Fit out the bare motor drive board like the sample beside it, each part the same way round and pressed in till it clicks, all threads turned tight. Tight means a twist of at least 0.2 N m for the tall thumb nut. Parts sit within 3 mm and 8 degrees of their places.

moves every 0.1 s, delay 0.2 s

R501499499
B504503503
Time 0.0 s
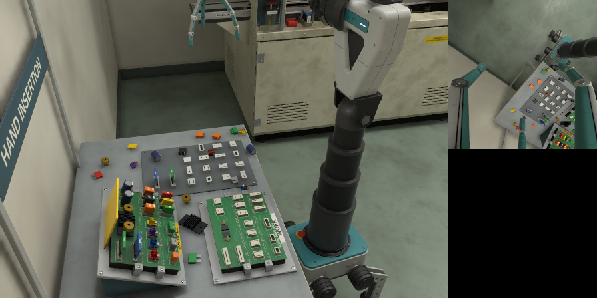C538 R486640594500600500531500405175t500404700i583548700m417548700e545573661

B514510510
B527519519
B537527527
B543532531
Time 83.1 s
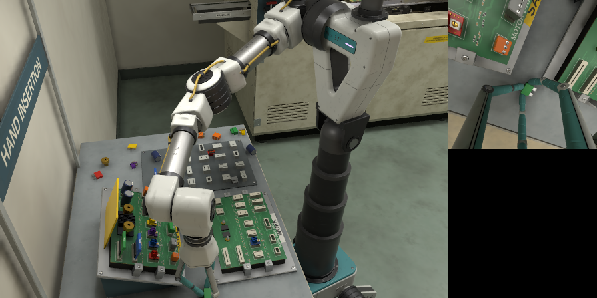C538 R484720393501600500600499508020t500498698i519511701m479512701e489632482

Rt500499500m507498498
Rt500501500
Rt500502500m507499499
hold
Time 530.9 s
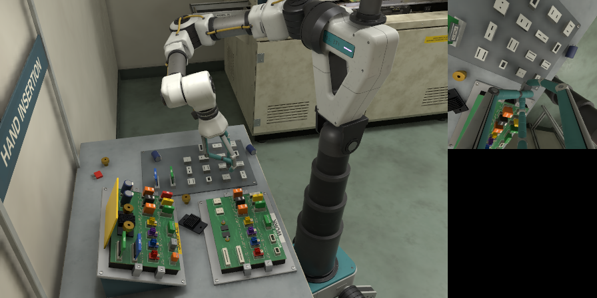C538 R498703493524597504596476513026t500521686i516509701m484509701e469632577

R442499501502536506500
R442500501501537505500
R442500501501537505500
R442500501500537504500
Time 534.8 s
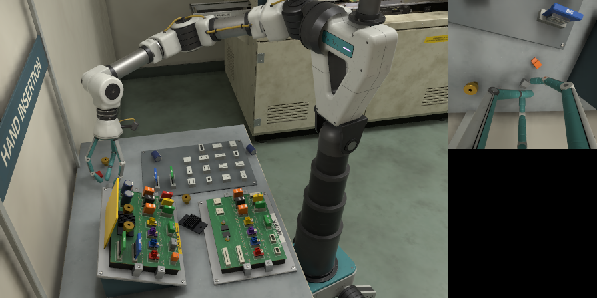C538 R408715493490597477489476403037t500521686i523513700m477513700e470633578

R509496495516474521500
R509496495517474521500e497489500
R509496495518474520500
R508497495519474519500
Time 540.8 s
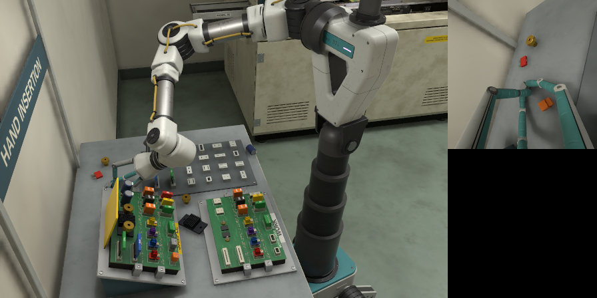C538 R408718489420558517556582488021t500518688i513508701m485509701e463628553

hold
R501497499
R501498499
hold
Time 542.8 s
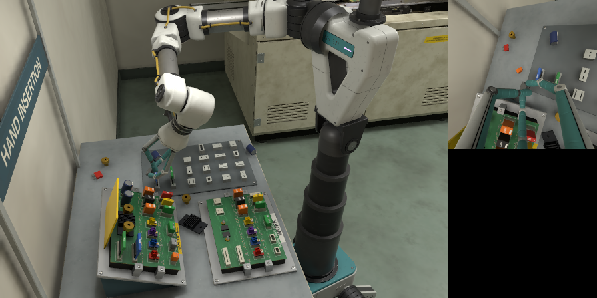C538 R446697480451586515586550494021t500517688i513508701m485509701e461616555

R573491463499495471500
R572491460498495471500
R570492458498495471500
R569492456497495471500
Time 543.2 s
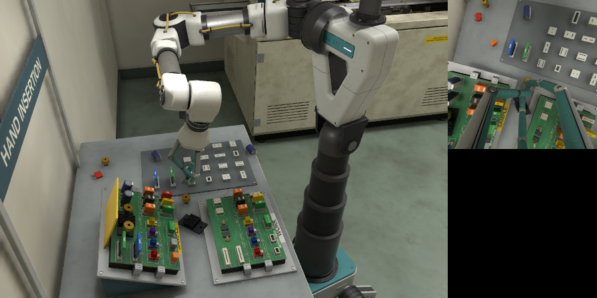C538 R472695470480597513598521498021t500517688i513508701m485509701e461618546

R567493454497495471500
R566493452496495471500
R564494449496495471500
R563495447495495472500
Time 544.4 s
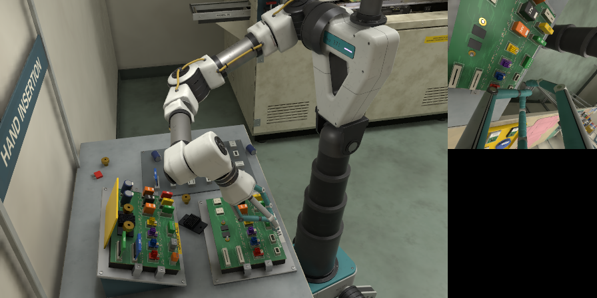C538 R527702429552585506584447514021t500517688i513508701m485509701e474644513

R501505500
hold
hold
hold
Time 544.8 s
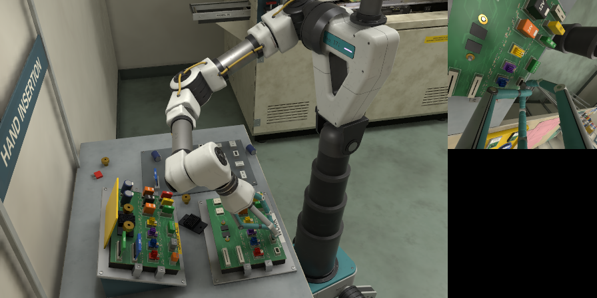C538 R527707430553585505584447514021t500517688i513508701m485509701e475648513

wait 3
R503499500499500506500
R505498500498500512500
R507497500498501517500
R508497500498501519500
R507497500498501519500
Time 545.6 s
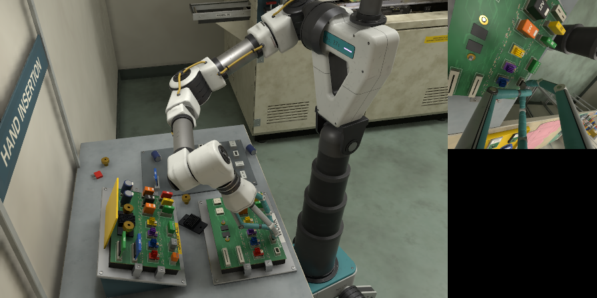C538 R527707429548587505586452514021t500517688i513508701m485509701e474646513

R507498500498501518500
R505500500498500513500
R504502500
R502502500500500503500
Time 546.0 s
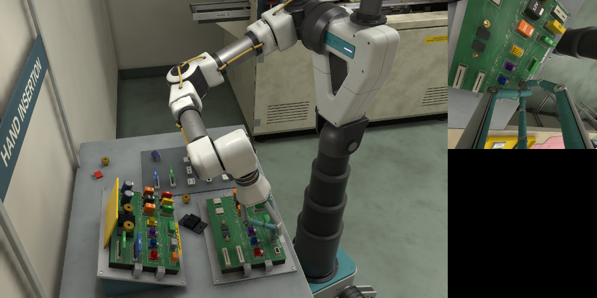C538 R527707430529596502595471514021t500517688i513508701m485509701e473641510

R502502500
hold
R504500500
R504500500
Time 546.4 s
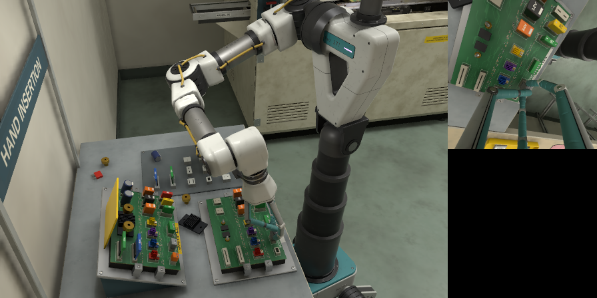C538 R528708430523597501596477515021t500517688i513508701m485509701e473639509

R504500500
R503500500
R502500500500500499500
R499501499501500494500
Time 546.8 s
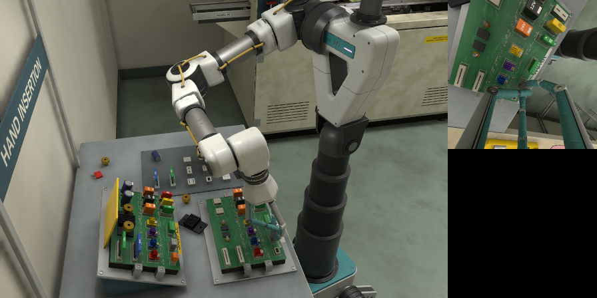C538 R528708430523597501596477514021t500517688i514508701m485509701e473639509

R496502499502500488500
R494503498503500483500
R493504498503500481500
R493504498503500479500
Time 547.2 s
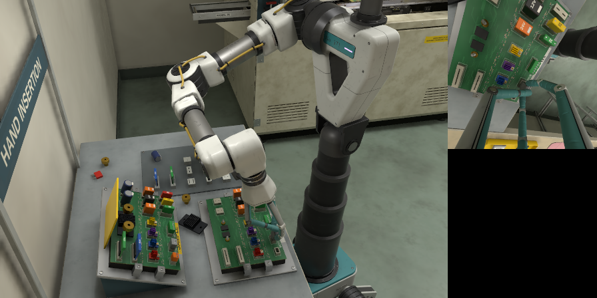C538 R528708430528596502595472514021t500517688i514508701m485509701e473641510

R493504498503500480500
hold
R498501499501500495500
hold
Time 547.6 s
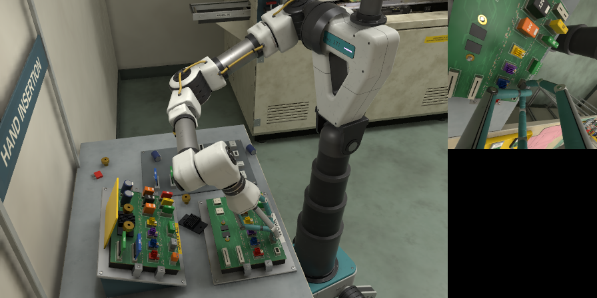C538 R527709429548587506586451513021t500517688i514508701m485509701e475647513

hold
hold
hold
hold
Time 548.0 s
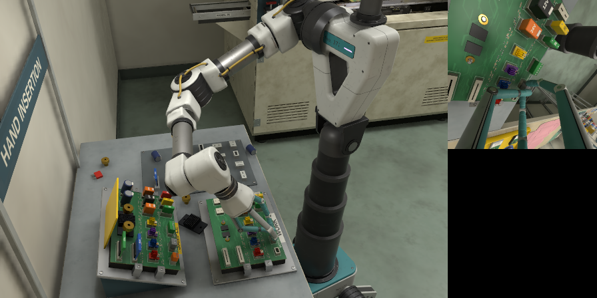C538 R527710429553585506584447512021t500517688i514508701m485509701e475648513

hold
hold
R501500500
R501501500
R501502500
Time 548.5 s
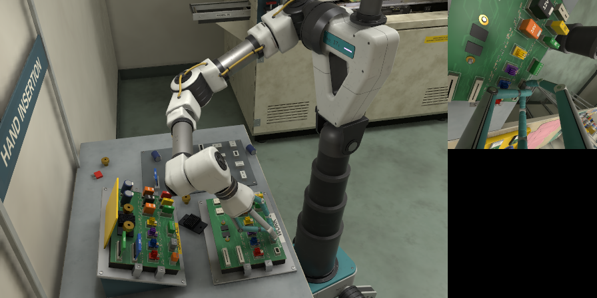C538 R526710429552585506584447512021t500517688i514508701m485509701e475648513

R501503500
hold
hold
hold
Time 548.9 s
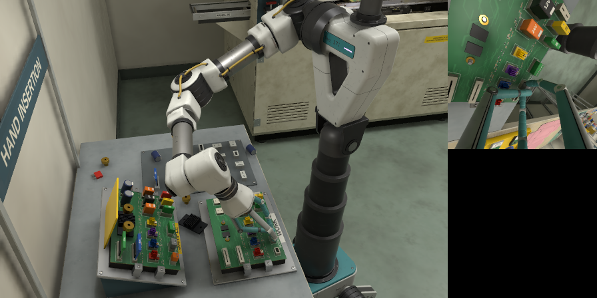C538 R526710429552585506584447512021t500517688i513508701m485509701e475648513

Ri506503500m497502500
Rm495503500
Rm494503500
Ri503501500m497501500
Ri500500499m500499499
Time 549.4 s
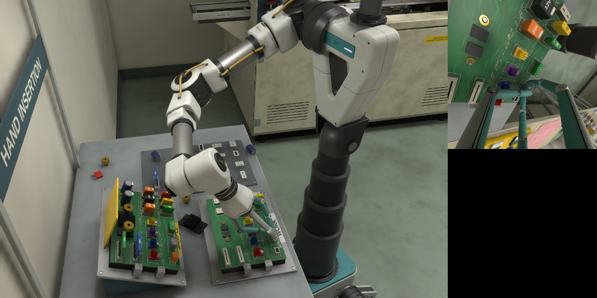C538 R526711429552585506584447512026t500517688i517511701m483511701e475648513

hold
Rm501499499
hold
Ri501500500m500500499
hold
R501499499
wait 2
R501501500
R502504500
R502506500
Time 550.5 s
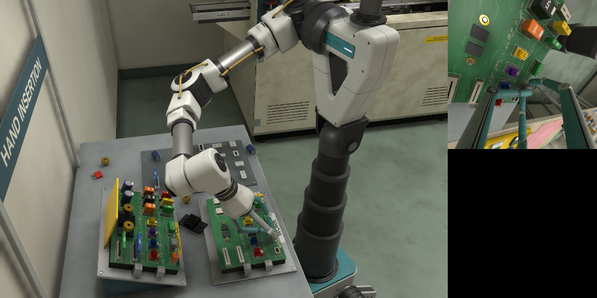C538 R526711429552585506584447512029t500517688i519511700m481511699e476648513

R502506500
R501507500t500498502
R501507500t500494504
Rt500490506
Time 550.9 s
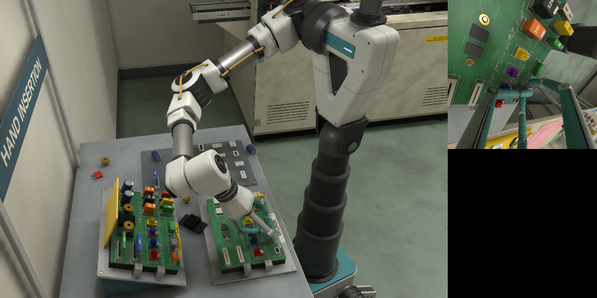C538 R526712429552585506584447512030t500520686i519511700m481511699e476649513

R502505500t500484509
R502505500t500479511
Rt500476512
Rt500476512
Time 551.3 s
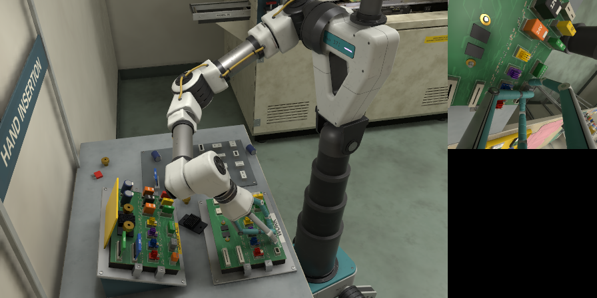C538 R526713429553585506584447513032t500522685i519511700m481511699e476649513

Rt500476512
Rt500476511
R501508501t500476511
R501510501t500477511
R500512501t500478511
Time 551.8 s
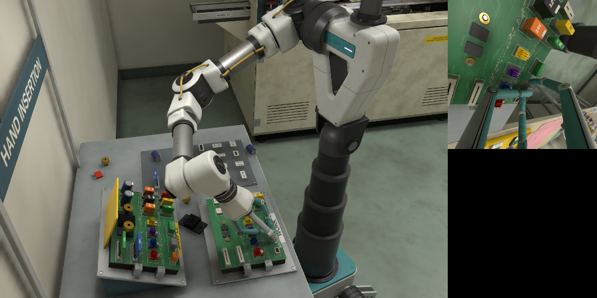C538 R527712429553584506583446513029t500518687i519511700m481511699e476649513

R500514501t500479511
R500515501t500479511
Rt500478511
Rt500476512
Rt500476512
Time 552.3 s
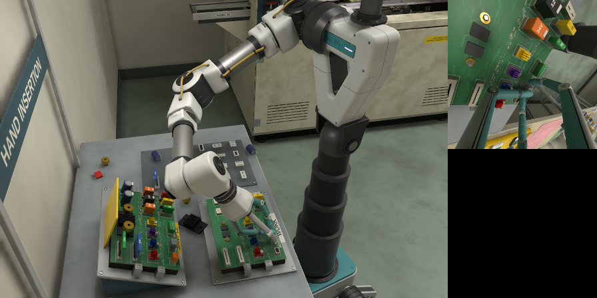C538 R526712429553584506583446513030t500520686i519511700m481511699e476650512

Rt500476512
hold
Rt500476512
R502505502t500476512
R501497502
R495486503500499502500
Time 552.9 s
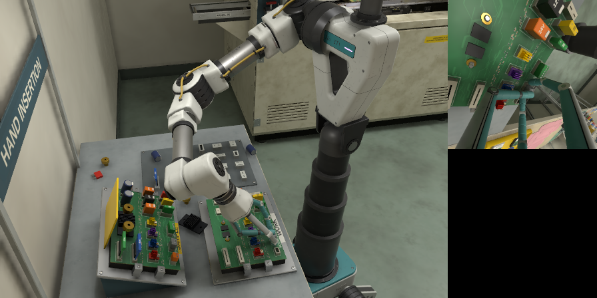C538 R526713429553584506584446513032t500523683i519511700m481511699e476650512

R486475505499498502500t500479511
R468473513496495504500t500484509
R453477524493490507500t500498503
R441482534492486509500t500513495
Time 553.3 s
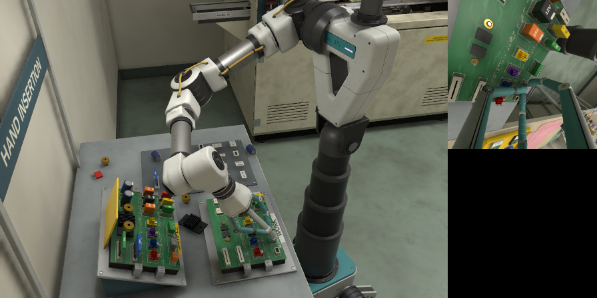C538 R524709430552585506584448514018t500501695i519511700m481511699e475648513

R435486539491484510500t500515493
R433488541491483510500t500511494
R433489541491482510500t500505497
R433489541492482510500
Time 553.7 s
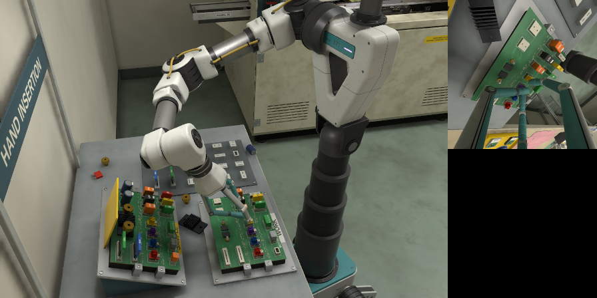C538 R504703440543590505585458531026t500514690i519511700m481511699e469641523

R433489540493482511500
R433489540494482511500
R433489540494481511500
R433489540494481511500
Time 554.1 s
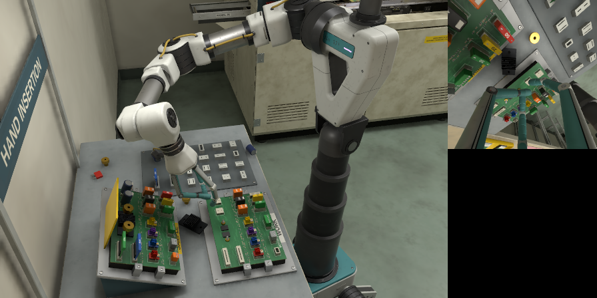C538 R481700453532595503581471551028t500516688i519511700m481511699e464634537

R433489540495481511500
R433489540495481511500
R433489540496481511500
R433490541496481511500
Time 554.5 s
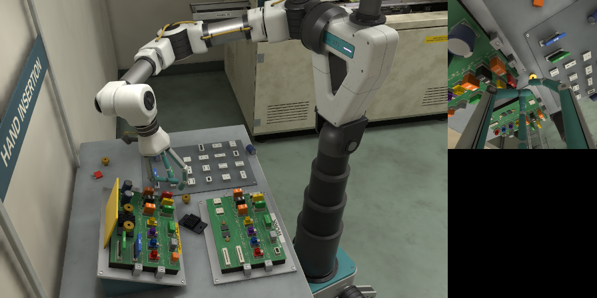C538 R458698465520598502571484568028t500516688i519511700m481511699e462627549

R433491541497481512500
R436500539498482511500
R442512536499483510500
R458529526499487508500
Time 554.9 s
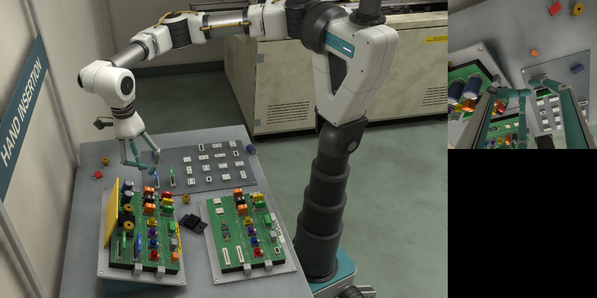C538 R435695478508600501557495582028t500516688i519511700m481511699e462622559

R476542514
R491546506
R499541501
R501528500
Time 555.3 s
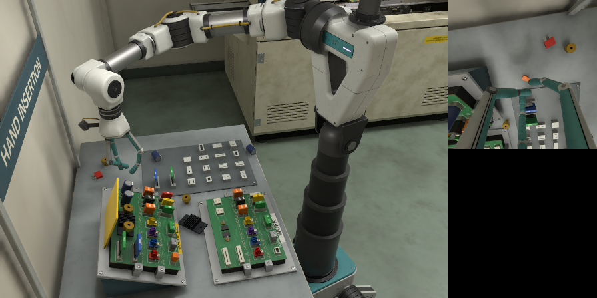C538 R421704486501600500545500589028t500516688i519511700m481511699e463623564

hold
hold
R502501499
hold
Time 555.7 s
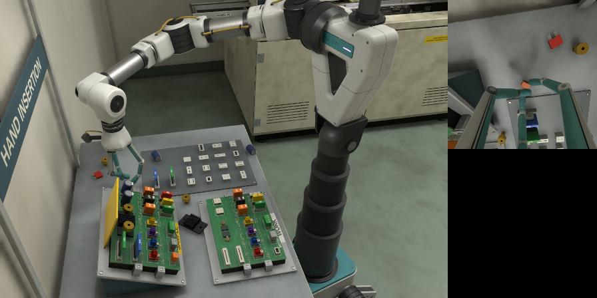C538 R421713486500600500545500589028t500516688i519511700m481511699e464628563

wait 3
R502498500
R502497500
hold
hold
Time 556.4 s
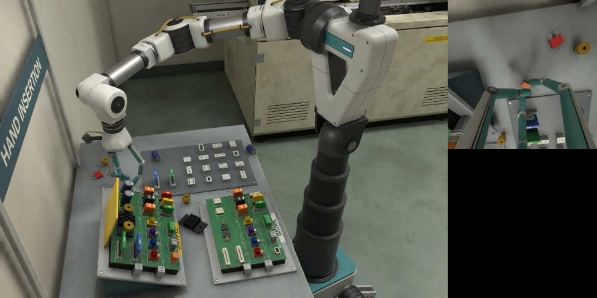C538 R421714486500600500545500589028t500516688i519511700m481511699e464628563

hold
Rt500505497
hold
hold
hold
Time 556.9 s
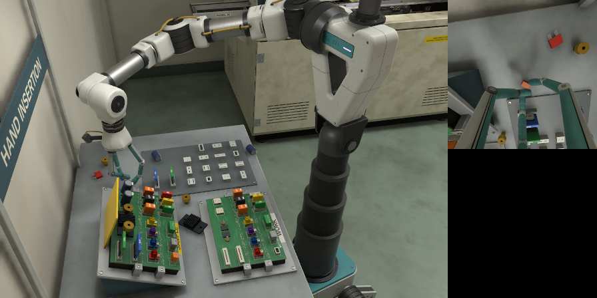C538 R421713486500600500545500589029t500518688i519511700m481511699e464628563

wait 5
R501504499
R501509499500501500500
R502514500
R502515500
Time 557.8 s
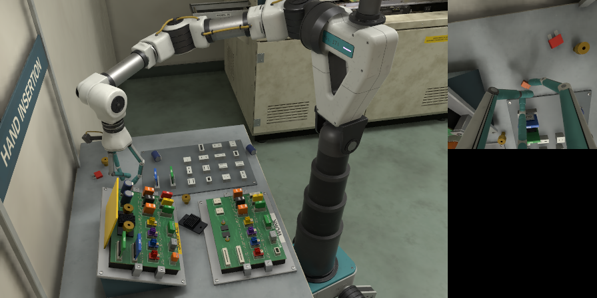C538 R421714486500600500545500589031t500521685i519511700m481511699e464628563

R502513500500501500500
R502510499
hold
hold
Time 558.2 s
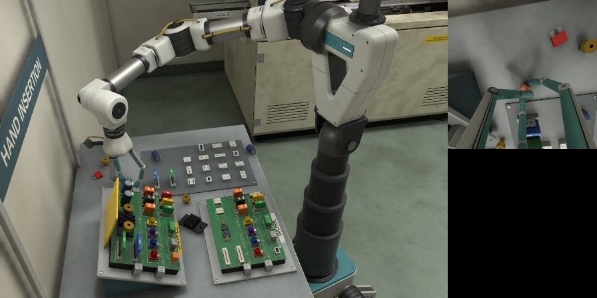C538 R421719486500600500546500589031t500521685i519511700m481511699e465630563

R501499500
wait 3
Ri497498501m503498501
hold
Ri496498500
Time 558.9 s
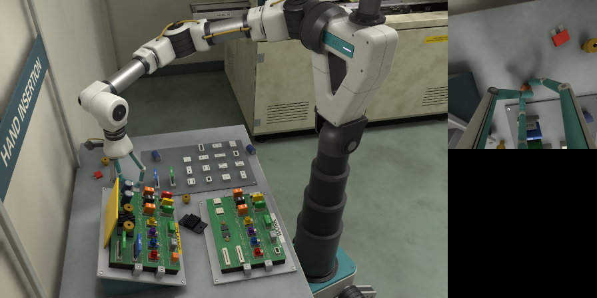C538 R421720486500600500547500589031t500521685i519511700m481511699e465631562

Ri495497499m504498500
Ri495497499m505497500
Ri496497500m505497499
Ri496498500m505497499
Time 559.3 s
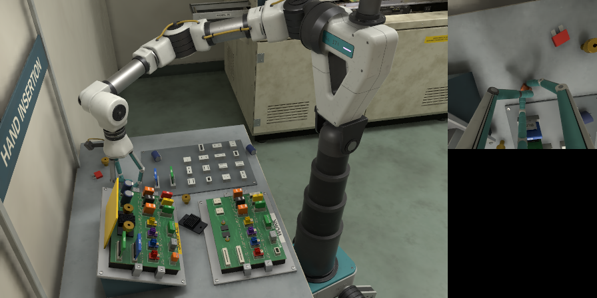C538 R421720486500600500547500589024t500521685i514508700m485509700e465631562

Ri495498499m506497498
Ri493498498m507498498
Ri492498498m508499498
Ri492499498m508500498
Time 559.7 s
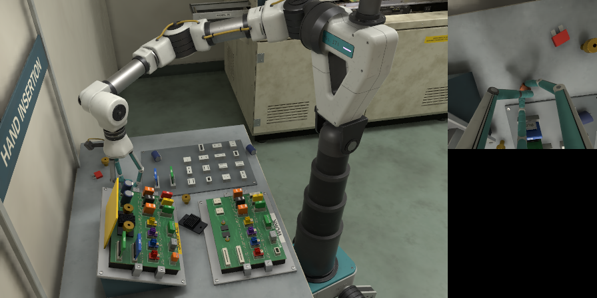C538 R421720486500600500547500589020t500521685i513506700m488506700e465631562

Ri491500498m509500498
Rm509501498
hold
R501497500
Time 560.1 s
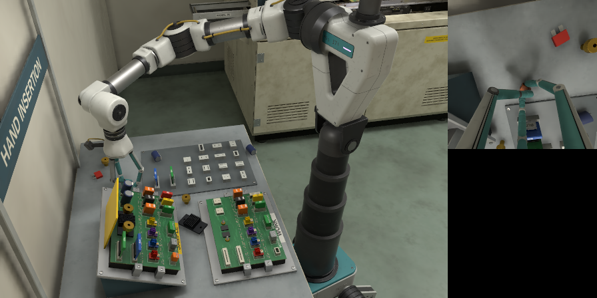C538 R421720486500600500547500589020t500521685i512506700m488506700e465631562

R501493500
R501489500
R502487499
R502488499
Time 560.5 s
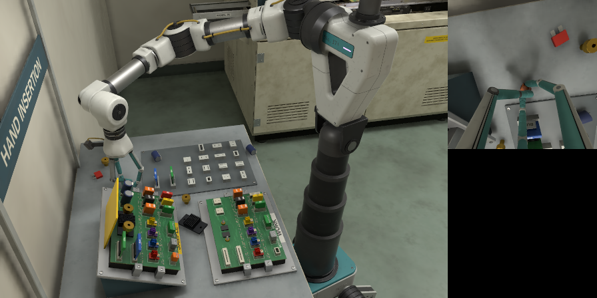C538 R421719486500600500547500589020t500521685i512507701m488507700e465631563

hold
hold
hold
hold
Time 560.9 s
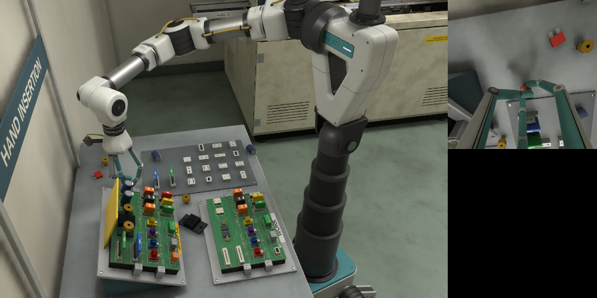C538 R421716486500600500546500589020t500521685i512507701m488507700e465629563

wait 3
R503493512500495500500
R504489527500489500500
R505489549500481500500
R507493566500474500500
R509497576500469500500
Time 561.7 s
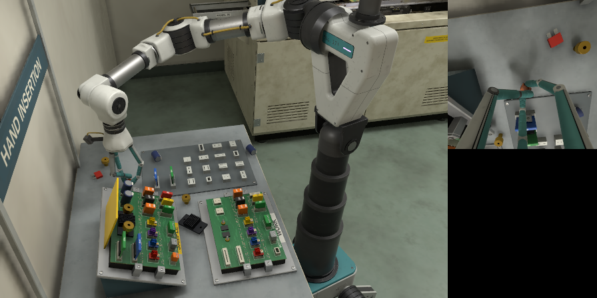C538 R421715489500600500543500590020t500521685i512507701m488507700e465628566

R509499581500467500500
R510500582500466500500
R509500581500467500500
R509500576501469500500
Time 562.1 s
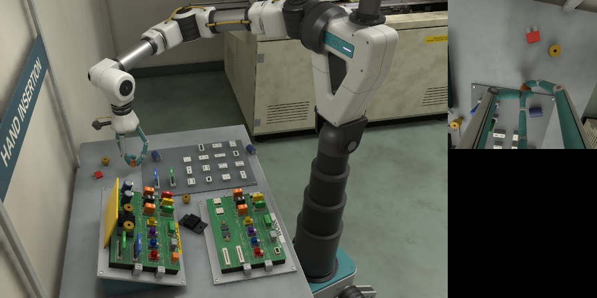C538 R423714511500600500513500599020t500521685i512507701m488507700e471625585

R508502567501472500500
R506510547501480499500
R504518527500488499500
R503518511
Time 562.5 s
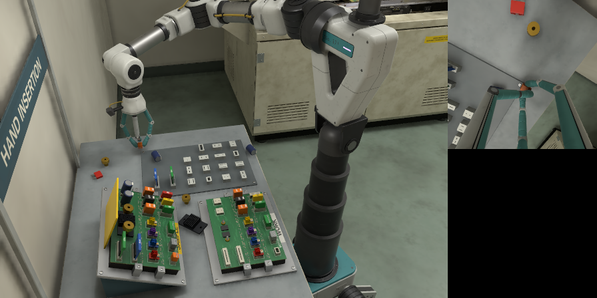C538 R425714534500600500482500598020t500521685i512507701m488507700e481622603

R501512503
hold
hold
hold
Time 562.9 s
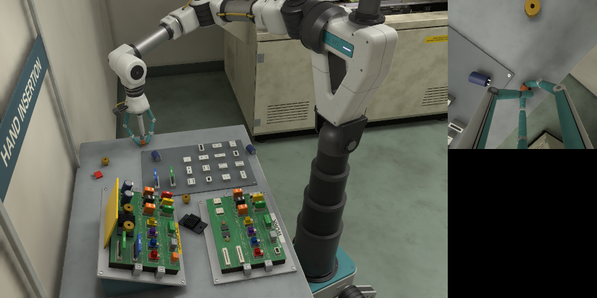C538 R426720543501600500468501595020t500521685i512507701m488507700e484622606

Ri503502500m497502500
Ri503502499m497502499
R502499500500500501500
Ri504502500m496502500
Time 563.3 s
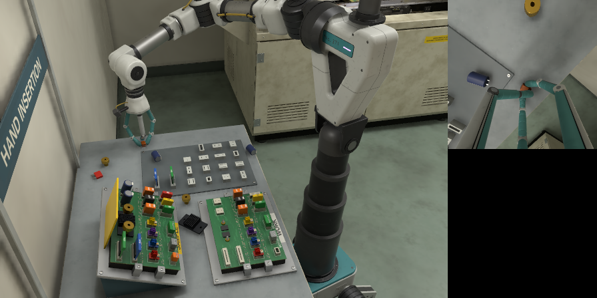C538 R426720543501600500468500595021t500521685i512507701m488508700e484622606

Ri504502500m496502500
Rm496502500
Ri502501500
Rm499500500
